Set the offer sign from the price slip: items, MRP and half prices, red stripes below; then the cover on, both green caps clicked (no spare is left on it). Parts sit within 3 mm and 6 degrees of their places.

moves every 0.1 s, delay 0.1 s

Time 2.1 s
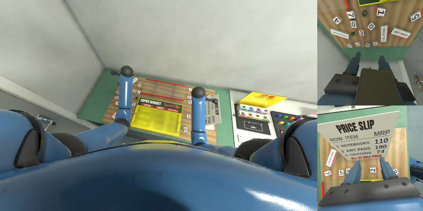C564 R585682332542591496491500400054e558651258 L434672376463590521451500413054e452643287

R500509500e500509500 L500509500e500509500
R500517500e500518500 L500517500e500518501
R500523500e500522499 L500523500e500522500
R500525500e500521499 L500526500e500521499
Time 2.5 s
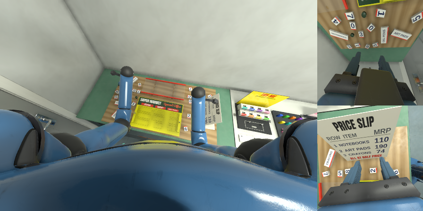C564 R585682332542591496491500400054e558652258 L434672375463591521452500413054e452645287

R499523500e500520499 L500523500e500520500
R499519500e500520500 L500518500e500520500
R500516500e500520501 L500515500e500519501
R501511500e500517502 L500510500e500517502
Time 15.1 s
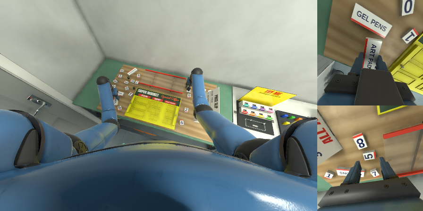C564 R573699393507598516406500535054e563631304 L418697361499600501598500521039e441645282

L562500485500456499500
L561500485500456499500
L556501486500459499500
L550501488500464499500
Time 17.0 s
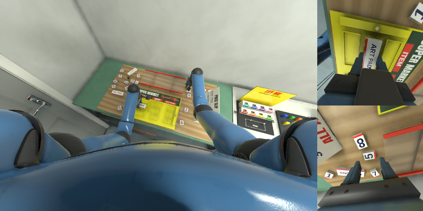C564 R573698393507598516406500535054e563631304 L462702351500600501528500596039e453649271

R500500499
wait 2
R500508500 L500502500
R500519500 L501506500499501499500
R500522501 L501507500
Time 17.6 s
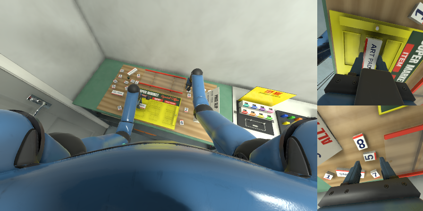C564 R573702393507598516406500535054e563630305 L462704351500600500528500596039e453649271

R500518501 L501506501500500500500
R499510500 L500506500
R499504499 L500504499
R500501499 L500503499
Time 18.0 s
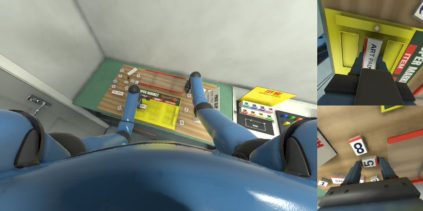C564 R573708393507598516406500535054e563629306 L462706351500600500528500596039e453649271

hold
hold
R500500500500500500476
hold
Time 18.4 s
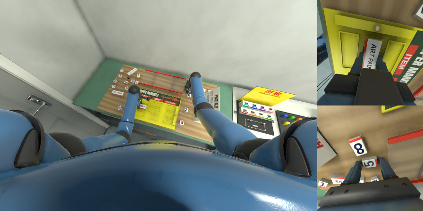C564 R573708393507598516406500535054e563629306 L462707351500600500528500596039e453649271

hold
hold
hold
hold
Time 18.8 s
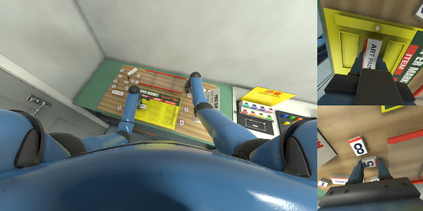C564 R573708393507598516406500535039e563629306 L462707351500600500528500596039e453649271

hold
hold
L500500500500500500510
L500500500500500500508
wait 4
R500497500 L500497500
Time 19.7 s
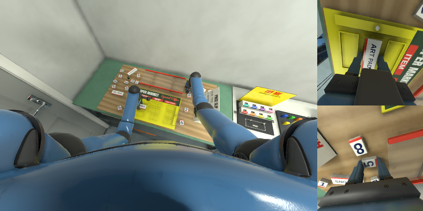C564 R573708393507598516406500535039e563629306 L462707351500600500528500596047e453649271

R500490500 L500493500
R498483497500498500500 L498488499500499500500
R493477491499492500500 L492484498500497500500
R485477483498483500500 L482484498500493500507
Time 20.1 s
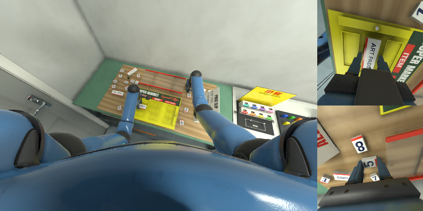C564 R572701391506598516405501530039e562632302 L461702350500600500526500597047e452649271

R474484471497471500500 L468490497500487500500
R464492460496460500500 L457496495500483500500
R459497453496453500500 L451498495500481500500
R457500451497450501500 L450499495500480500500
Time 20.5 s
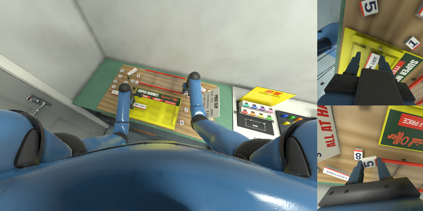C564 R558696375498599513403501475039e558642288 L443699349501600500502500600054e449649270

R456501451499449502500 L451500494500480501500
R458502453500451502500 L456500495500482501500
R463503457501456502500 L464500496500485501500
R469505464501464503500 L473500497500489501500
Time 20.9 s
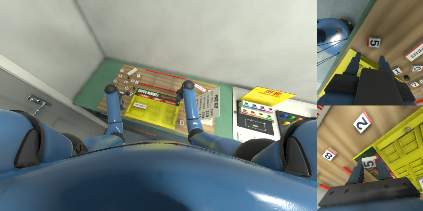C564 R542697357489599508438500421039e556647275 L426699347501600500478500597054e445649269

R476509473501473503500 L482500499500493501500
R484511482501481502500 L490499500500496500500
R492509491501490501500 L496499500
R497506497
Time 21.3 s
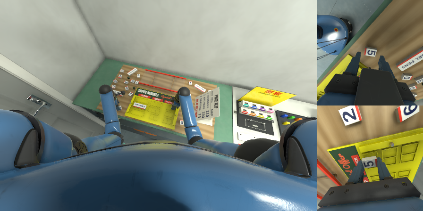C564 R533701346484599505471500404039e555650264 L419699346501600500468500595054e443649270

R499503499500499500500
hold
hold
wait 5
R500503500 L500510499
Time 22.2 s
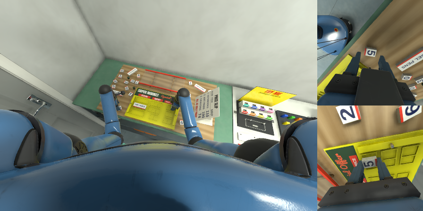C564 R533702346484599505472500404039e555650264 L419699346500600500468500595054e443649270

R500507501 L500520499
R501508501 L500522500
R501507500 L500517501
R500506500 L500509500
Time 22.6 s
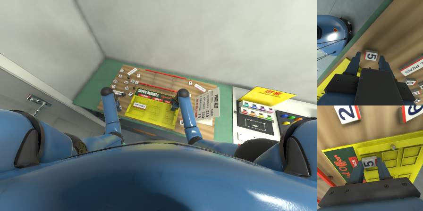C564 R533705346484599505472500404039e555650264 L419707346501600500468500595054e443649270

R500504500 L500503500
R500502500
hold
hold
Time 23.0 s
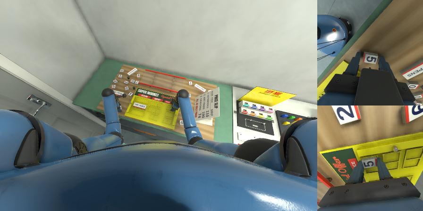C564 R533706346484599505472500404039e555650265 L419709346500600500468500595054e443649270

L500500500500501500476
hold
hold
hold
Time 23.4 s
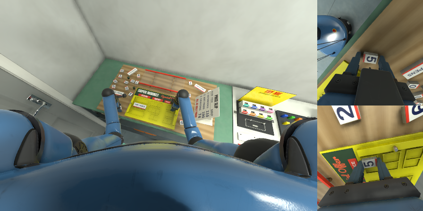C564 R533706346484599505472500404039e555650264 L419709346500600500469500595054e443649270

hold
hold
hold
hold
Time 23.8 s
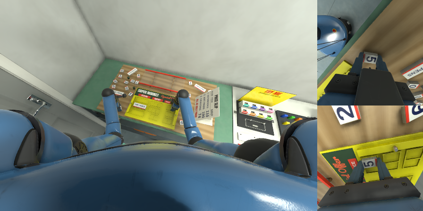C564 R533706346484599505472500404039e555650264 L419709346500600500469500595039e443649270

hold
hold
R500500499500500500510
R500500499500500500508
hold
R500500500
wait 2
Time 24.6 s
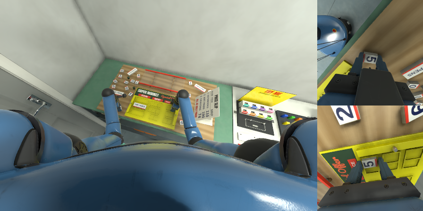C564 R533706346484599505472500404047e555650264 L419709346500600500469500595039e443649270

R500497500 L500496500
R500492500 L500489500
R501487502500503500500 L504482499
R503483505499509501500 L511476498500501500500
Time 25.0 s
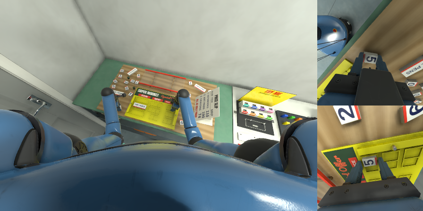C564 R533703346484599505470500404047e555650264 L420704346500600500469500595039e443649269

R507484511499519501495 L524478496500504500500
R512491517499531501500 L539487495499506500500
R516496523500541502500 L551495493499508500500
R518498526500546504500 L557498492500509500500
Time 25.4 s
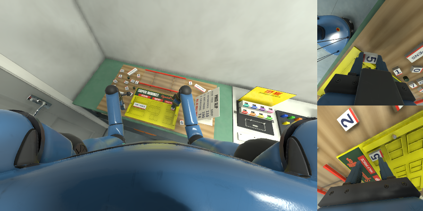C564 R538699354485598511432498426042e556649268 L435698344500600500477500597039e448650266

R519498527500548505500 L559499491500509500500
R519497527501549506500 L560500491500509499500
R518497527501549507500 L560501491500510499500
R518497527502548509500 L560500492500510499500
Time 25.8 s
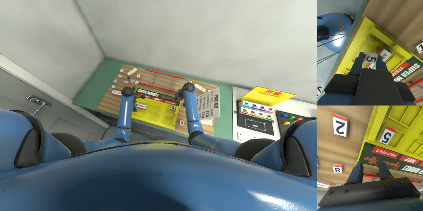C564 R546698366488597522401490492042e556648274 L462698340499600500492500600039e452651262

R518496527502548510500 L561500492500509499500
R518497526502548512500 L561500492500509499500
R519497527503548513500 L561500492500509499500
R519497527504547514500 L560500492500509499500
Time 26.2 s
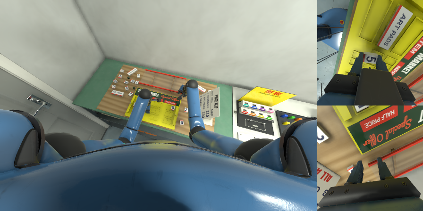C564 R554696378492594532424473559042e558646279 L488698337499600500506500600039e457650264

R518497527504547516500 L560500492500510499500
R518498526504546517500 L560500492500510499500
R518498527505545518500 L557500492500509499500
R518498527505545519500 L551501493499508500500
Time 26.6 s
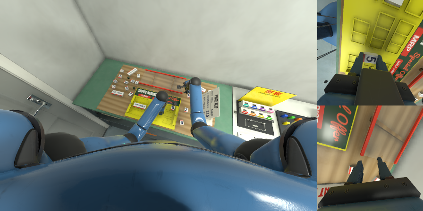C564 R562696390495590543489457589042e560643285 L514698333500600501520500598039e466648270

R518497527505545521500 L541505495499506500500
R518497527506544522500 L530508497500504499500
R518498526506543523500 L519509497500503499500
R518499526507543524500 L509508499
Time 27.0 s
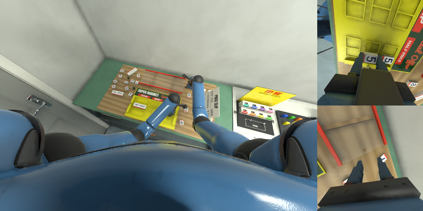C564 R570695402498585552560459569042e563639292 L528701331499600500527501596039e473645273

R517500526507541524500 L503505500
R516502524507538524500 L501502500
R515503521507534523500
R512503517506527519500
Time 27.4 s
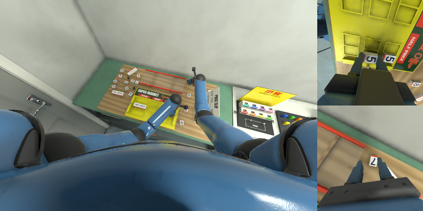C564 R577696413501579561597485518042e566634299 L529702331500600500528500596039e474645274

R509502513504519514500
R505501508502512509500
R502501504501507505500
R501500501
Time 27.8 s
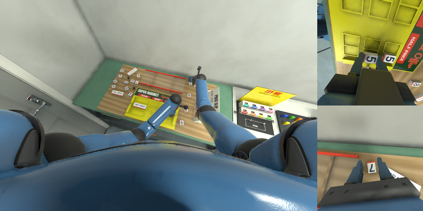C564 R580697417502577564600500497042e567631303 L529702331500600500528500596039e474645274

hold
hold
hold
R500510499 L499503500501500500500
R499520498500499500500 L499507500
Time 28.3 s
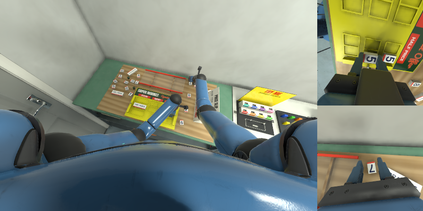C564 R580697417502577564600500496042e567631304 L529702331500600500528500596039e474645273

R499521499 L500508500
R500517500 L500506500
R501510500 L500505500
L500504500
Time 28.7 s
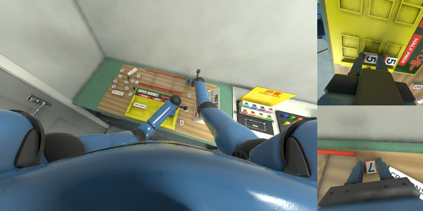C564 R580706417502577564600500497042e568627308 L529706331500600500528500596039e474645273

hold
R499500499
hold
R500500500500500500476
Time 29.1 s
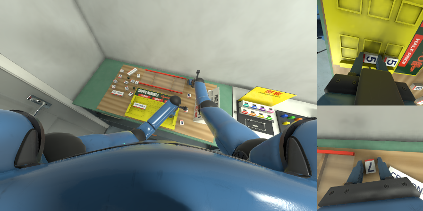C564 R580706417502577564600500497042e568627308 L529706332500600501528499596039e474645273

hold
hold
hold
hold
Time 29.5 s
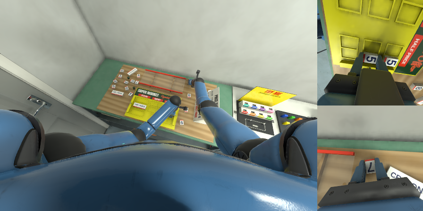C564 R580706417502577564600500497027e568627308 L529706331500600501528500596039e474645273

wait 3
L500500500500500499510
L500500500500500499508
L500500499500500500500
hold
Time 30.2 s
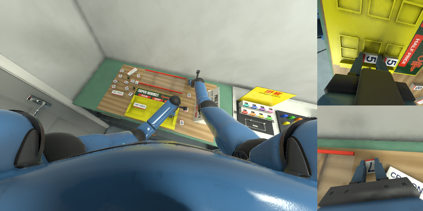C564 R580706417502577564600500497027e568627308 L529706332501600501528499596049e474645273

R500496500 L500497500
R500489500 L499492500
R496481497499498498500 L496487502
R490475491496493495500 L490484505500501500500
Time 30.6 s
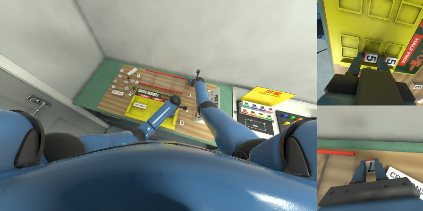C564 R580703417502577564600500498027e567630304 L529704331500600501528499596047e473645273

R479476480492485491500 L479486511500502500507
R467483468486475486500 L466491519500502500500
R457491459482467483500 L456496525500503500500
R451496454480461483500 L450499528500504500500
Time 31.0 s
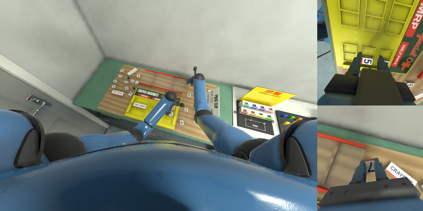C564 R569694406499586551595485527027e561637296 L517699338501600501530499595054e468646274

R448500451480457486500 L447500529500504501500
R448501449480455489500 L447500530500504501500
R448501449480454493500 L448499530500504501500
R448502449480453496500 L448499530500504500500
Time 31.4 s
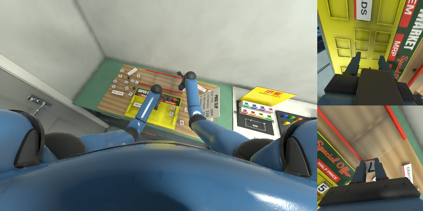C564 R547694384494597522554485583027e554640291 L494699351501600500536500593054e462646278

R448502449481453500500 L448500530500504500500
R448500449482453504500 L447500530501504501500
R448498449483453508500 L447499530501504501500
R448499449483454512500 L448499530500504501500
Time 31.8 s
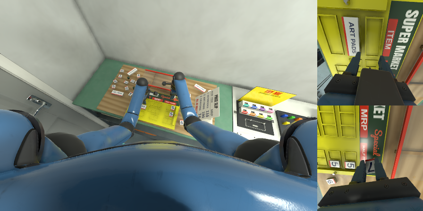C564 R525694362489599489486510599027e547640290 L470699364501600500542500591054e456644286

R448500449485455516500 L449499529500504501500
R448500451487456520500 L451499528500504500500
R452502453489460521500 L457499525501503500500
R457503459490466521500 L465499520501502501500
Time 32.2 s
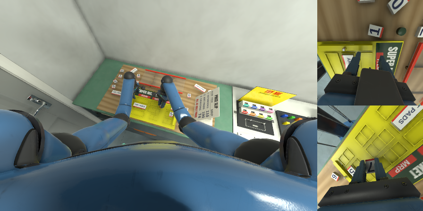C564 R503694340484590459425516565027e540639289 L448699376501600500548500588054e448637298

R465507466490473519500 L474499514500502501500
R475510474490480514500 L484499509
R484511483492487509500 L492500505
R492508492496494505500
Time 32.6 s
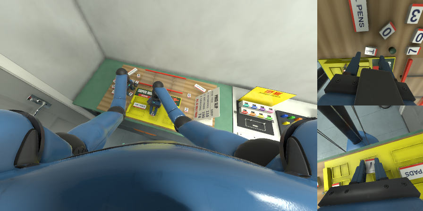C564 R489698326482578440405502531027e535636292 L438699382500600500550500587054e445634303

R497505497499498502500
hold
hold
hold
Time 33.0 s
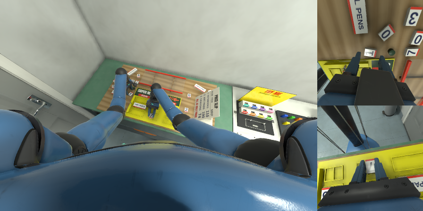C564 R488700325482577438404500528027e534636292 L438699382500600500549500587054e445634303

hold
R500500501 L501510500
R501501502 L501520500500499500500
R501504502 L500521500
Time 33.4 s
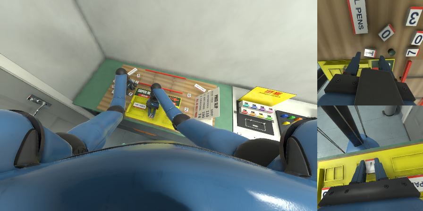C564 R488700325482577438404500528027e534635293 L438702382500600500549500587054e445633303

R501506501 L500517500
R500507500 L500510500
R500507500
R500505500
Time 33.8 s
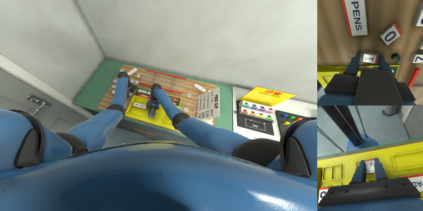C564 R488703325482576438404500528027e533634294 L438709382500600500549500587054e445632304

R500504500
hold
hold
L500500500500500500476
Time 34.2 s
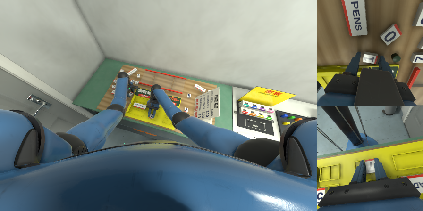C564 R488704325482577438404500528027e533634294 L438709382500600500549500587054e445632305

hold
hold
hold
hold
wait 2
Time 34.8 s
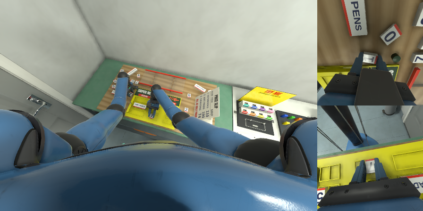C564 R488704325482577438404500528027e533634294 L438708382500600500549500587039e445632305

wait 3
R500500500500500501510
R500500500500500501508
hold
hold
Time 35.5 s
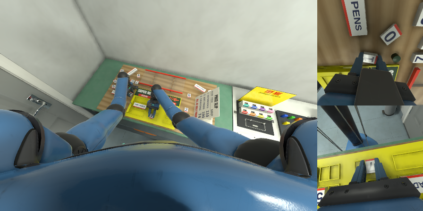C564 R488704325482576438404500528037e533634294 L438708382500600500549500587039e445632304

R500497500501500500500 L500496499
R500492500502500501500 L500489499
R503487502505501502500 L502481499500503500500
R509481506510501503500 L506474497500509500500
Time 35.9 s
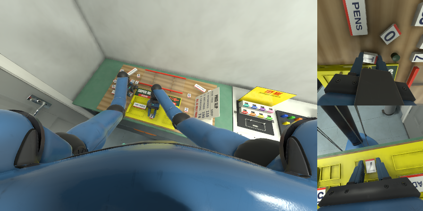C564 R488702326481578440404498528035e535637291 L438705382500600500549500587039e445634303

R522481511513500504519 L512475494500519500500
R537486518515498504500 L520481490500531500500
R548490524516496503500 L526487488500541500500
R554492527517495501500 L528491487500546500500
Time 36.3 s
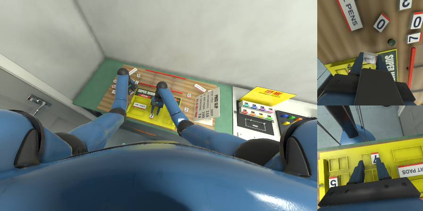C564 R500695332477587457404487525040e545643283 L445696379500600501577500564039e449637298

R557493528517494499500 L529492487499548500500
R557493528515493498500 L530491486499549500500
R558493528512493497500 L530491486500549500500
R558493527509492497500 L529492486500549500500
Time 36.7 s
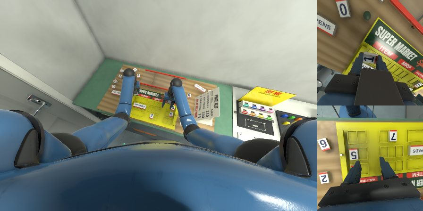C564 R525692345480595477402482513054e552645280 L458692373500600500600500495039e453640293

R558493527508492497500 L529492486499549500500
R558493526506492496500 L529492487500548500500
R559493526505492496500 L530492487500548500500
R558492526504492497500 L530492486499549500500
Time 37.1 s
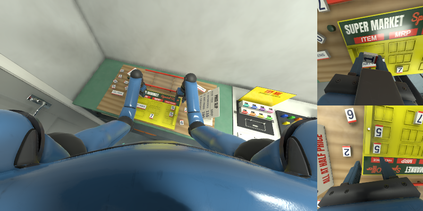C564 R547689355485598484401485501054e557643285 L469689368500600501576501435039e457642289

R558492526504492498500 L529491486499548500500
R558492526505492499500 L527492487500546500500
R558492526506493499500 L524493489500540499500
R558492527507493499500 L520494490500533500500
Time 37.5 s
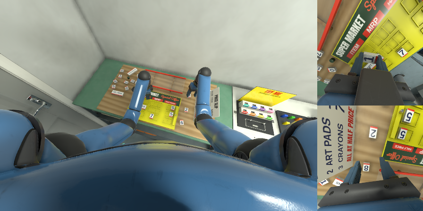C564 R572686366489599489401488488054e566638294 L482685362500600500513500401039e461643286

R558492527508492499500 L514496493500524500500
R557492527510492498500 L508498496500515500500
R555492527511493497500 L505498498500508500500
R554492526511493497500
